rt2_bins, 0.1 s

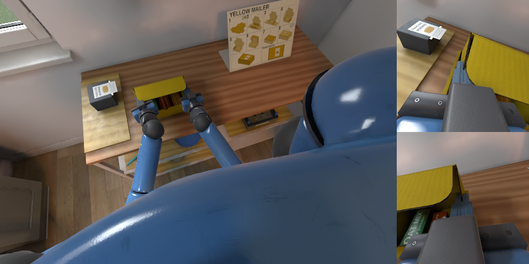R 578 -188 134, 99 -6 -15, -7 -100 -6, 2. L 594 25 146, 94 6 -34, 8 -100 5, 2. Base. Camera 83 -26 767, 37 -18 -91, -43 -90 0

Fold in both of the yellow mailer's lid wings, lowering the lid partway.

0 127 128 125 128 125 129 255 124 128 120 129 116 125 255 128 128 128
